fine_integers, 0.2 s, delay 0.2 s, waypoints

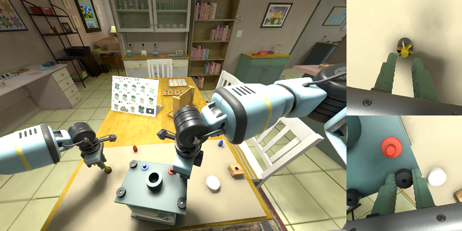R 361 -62 226, 0 0 -100, 91 -40 0, 23. L 495 304 88, 0 0 -100, -97 -25 0, 24. Base. Camera 173 -7 617, 78 -7 -62, -9 -100 0
36050,-6215,22561,-26320,-17130,-40,2327,49504,30360,8812,-24840,19157,6,2390,0,0,0

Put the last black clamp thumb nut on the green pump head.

36073,-6202,22308,-26693,-16555,-52,1722,49523,30371,8793,-24756,19249,0,2391,-42,-41,-1
